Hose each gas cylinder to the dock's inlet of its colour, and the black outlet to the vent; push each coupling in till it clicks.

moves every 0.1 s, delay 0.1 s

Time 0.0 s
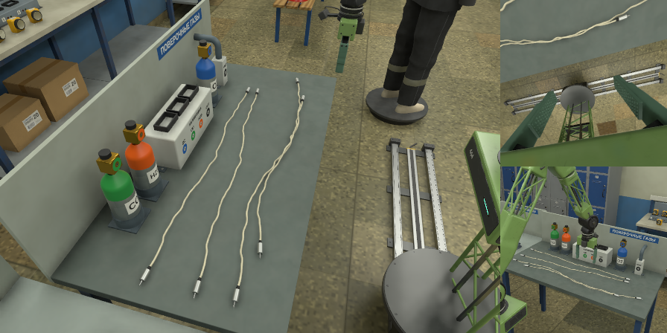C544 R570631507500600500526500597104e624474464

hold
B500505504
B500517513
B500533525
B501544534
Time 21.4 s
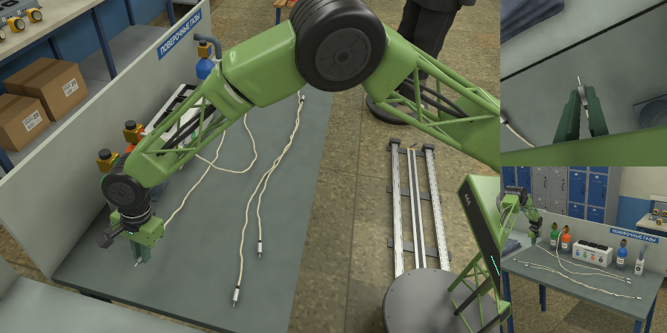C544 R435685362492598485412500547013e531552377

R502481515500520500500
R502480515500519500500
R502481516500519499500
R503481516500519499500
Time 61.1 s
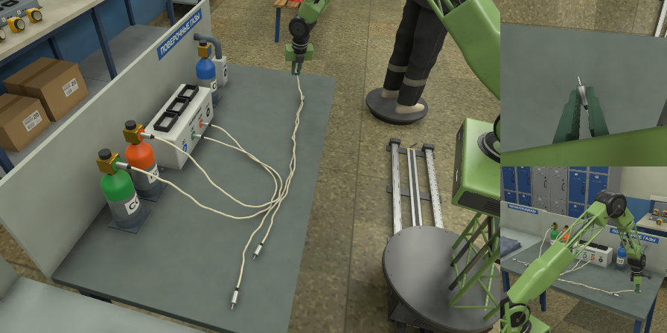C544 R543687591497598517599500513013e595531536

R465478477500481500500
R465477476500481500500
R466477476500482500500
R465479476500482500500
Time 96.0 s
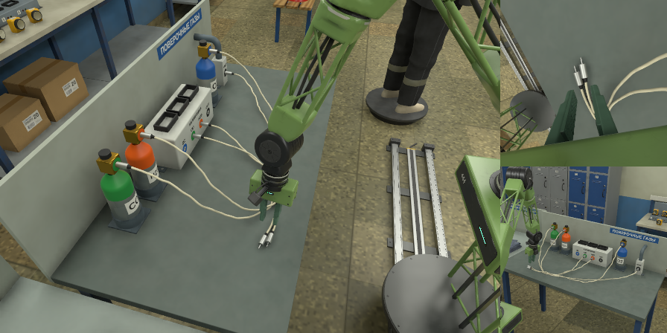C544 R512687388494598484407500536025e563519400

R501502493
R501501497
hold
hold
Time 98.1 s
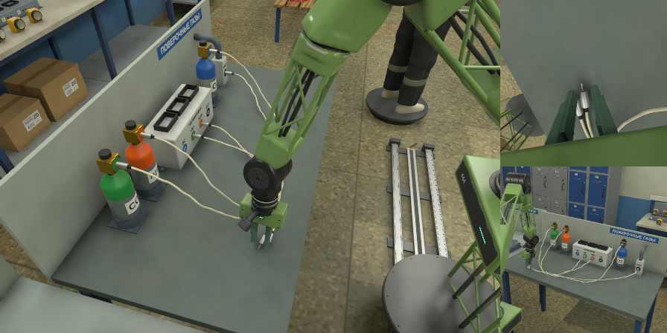C544 R506699380495599484406500533025e553529394

R496500501
R494500503
R493503503
R493505503
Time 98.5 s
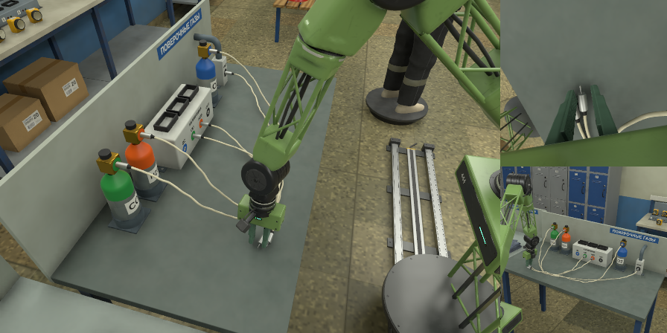C544 R504700381494599484406500533025e552531395

R494505506
R495503509
R497501509
R499499508
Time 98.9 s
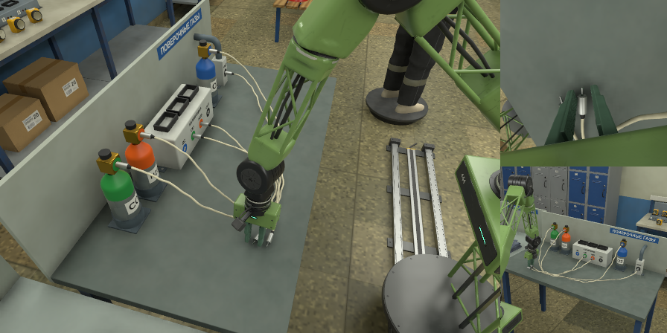C544 R502701383494599484406500533025e550532396

R501491506
R504483502
R514479500
R524479500
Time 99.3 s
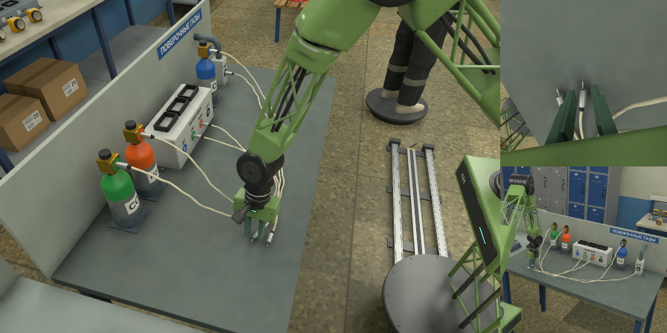C544 R502698385494598484406500533025e552530398

R524483500
R518489500
R511495500
R507496500
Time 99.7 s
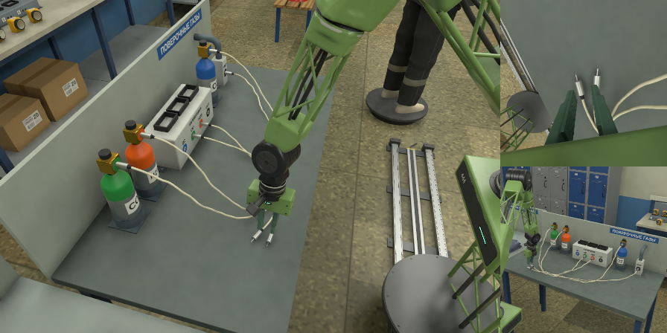C544 R512690385494598484406500533025e560521398

hold
hold
hold
hold
hold
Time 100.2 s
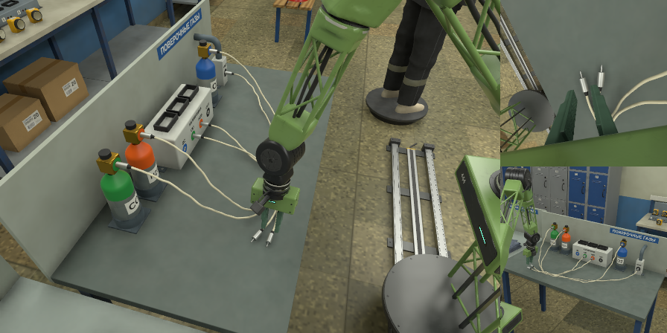C544 R513690385494599484406500533025e561520398

R500506500
R500514500
R500521499
R500523499
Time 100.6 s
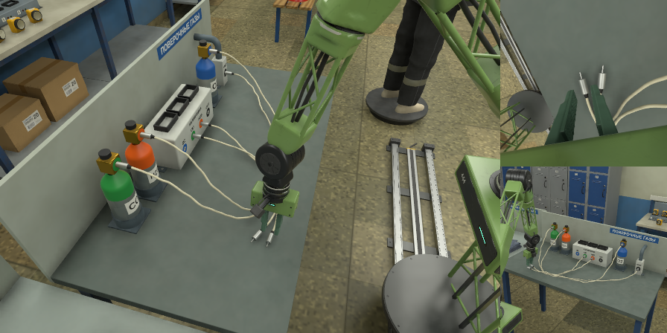C544 R513694385494598484406500534025e559523398

R500520499
R500514500
R501508500
R500505500
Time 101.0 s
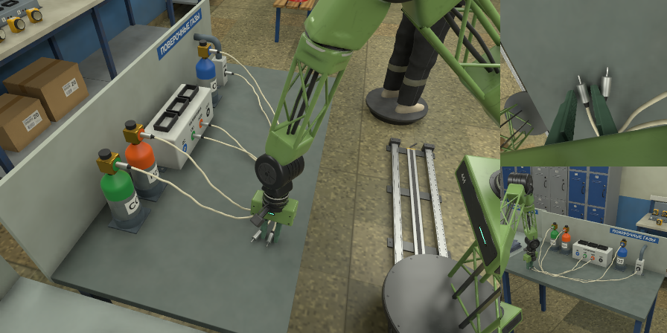C544 R513701385494599484406500533025e553529398

R500502500
R500501500
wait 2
R500501500500500500490
R500501500500500500490
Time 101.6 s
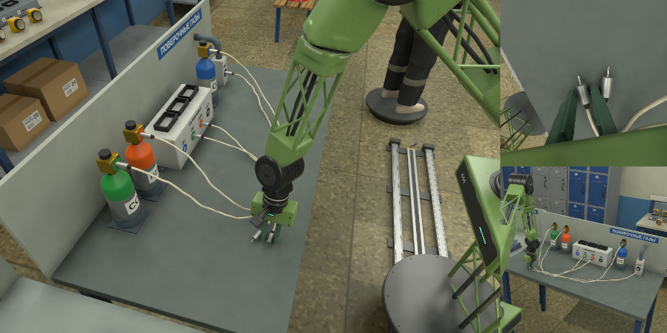C544 R513702385494599484406500533024e552530397

R500501500500500500476
hold
hold
hold
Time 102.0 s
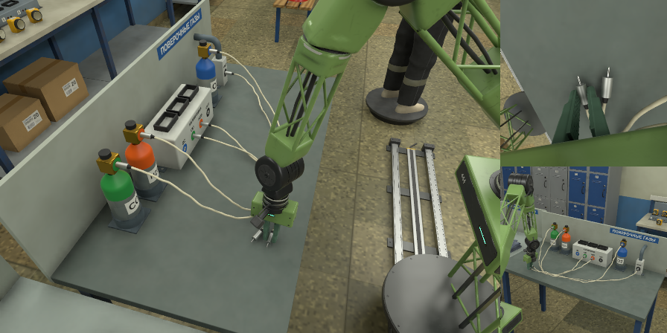C544 R513702385494599484406500533014e552530397

hold
hold
hold
hold
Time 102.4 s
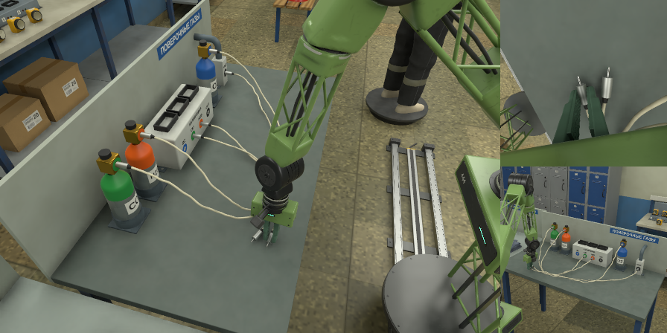C544 R513702385494599484406500533013e552530397

R500491500
R499481501500501500500
R496469507500504500500
R490464514500508500500
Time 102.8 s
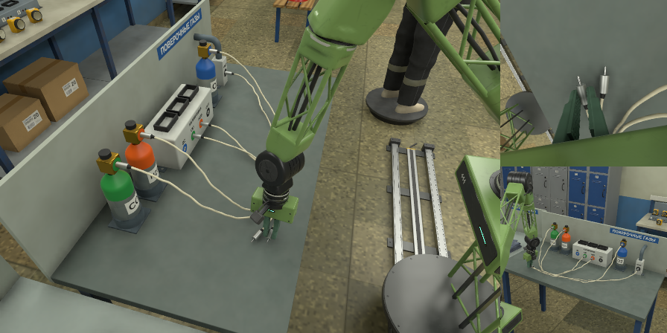C544 R512695386494599484407500536013e557524399

R485465522500512500500
R480470528500516500500
R478475531500518500500
R478475531500519500500
